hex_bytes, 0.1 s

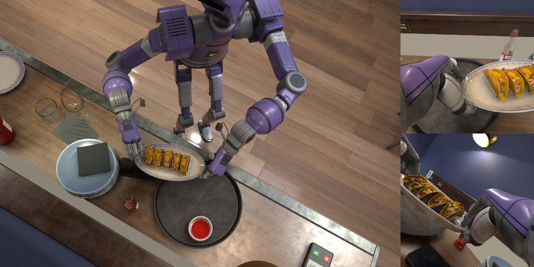R -115 1196 410, 22 74 -63, 24 -67 -71, 10, tips 12 28 124, 20 51 124, 4 56 125, -13 51 122. L 118 1207 372, -53 84 8, 15 0 99, 27, tips 13 -18 124, 14 -77 125, 6 -44 70, -10 -41 63. Camera 1333, 9 92 39, 100 -9 0

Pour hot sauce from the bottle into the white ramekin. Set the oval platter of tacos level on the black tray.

8678A18AF7FB8367C1FFF80080080080080080080080080080080080074E7AA7A78257F97BCE5C800800800800800800800800800800800800
